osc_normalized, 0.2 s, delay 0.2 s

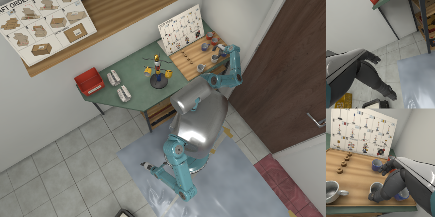R 118 -720 910, 30 25 -92, 60 -80 -2, 69, tips 15 5 124, 24 89 125, 7 89 126. L 189 360 734, 0 0 -100, -100 0 0, 96, tips 15 12 123, 21 -106 124, 4 -106 125. Base. Camera -56 476 2586, 19 -31 -93, -89 -46 -3

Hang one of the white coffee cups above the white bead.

[0.000, -0.010, -0.061, 0.022, -0.040, -0.041, -0.45, 0.000, 0.000, 0.000, 0.000, 0.000, 0.000, 0.000, 0.000, 0.000, 0.000, 0.000, 0.000, 0.000, 0.000, 0.000, -1.00, 0.000, 0.000, 0.000, 0.000, 0.000, 0.000, 0.000, 0.000, 0.000, 0.000, 0.000, 0.000]
